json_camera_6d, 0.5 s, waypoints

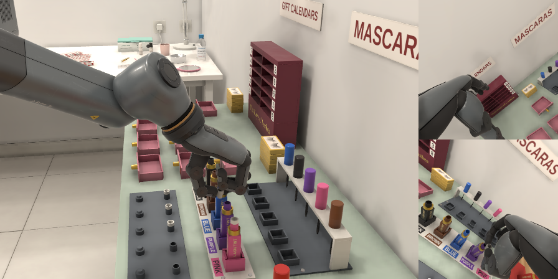R 20 91 686, 0 92 39, 99 -6 15, 1, tips 17 32 108, 25 55 110, 6 44 69, -13 41 61. L -25 -356 983, 0 92 39, -99 5 -11, 96, tips 17 13 122, 29 -106 123, 6 -107 125, -18 -107 121. Base. Camera 448, 0 -92 -39
{"right": {"position": [0.020, 0.091, 0.686], "rotation": [-0.159, -0.383, 0.910, 0.987, -0.060, 0.147], "gripper": 0.001, "thumb": [0.017, 0.032, 0.108], "index": [0.025, 0.055, 0.110], "middle": [0.006, 0.044, 0.069], "ring": [-0.013, 0.041, 0.061]}, "left": {"position": [-0.025, -0.356, 0.983], "rotation": [0.121, 0.388, -0.914, -0.993, 0.048, -0.111], "gripper": 0.096, "thumb": [0.017, 0.013, 0.122], "index": [0.029, -0.106, 0.123], "middle": [0.006, -0.107, 0.125], "ring": [-0.018, -0.107, 0.121]}, "base": [0.000, 0.000, 0.000]}

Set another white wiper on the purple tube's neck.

{"right": {"position": [0.032, 0.097, 0.691], "rotation": [-0.159, -0.383, 0.910, 0.987, -0.060, 0.147], "gripper": 0.000, "thumb": [0.018, 0.035, 0.107], "index": [0.025, 0.051, 0.107], "middle": [0.006, 0.044, 0.070], "ring": [-0.013, 0.041, 0.061]}, "left": {"position": [-0.025, -0.356, 0.983], "rotation": [0.121, 0.388, -0.914, -0.993, 0.048, -0.111], "gripper": 0.096, "thumb": [0.017, 0.013, 0.122], "index": [0.029, -0.106, 0.123], "middle": [0.006, -0.107, 0.125], "ring": [-0.018, -0.107, 0.121]}, "base": [0.000, 0.000, 0.000]}
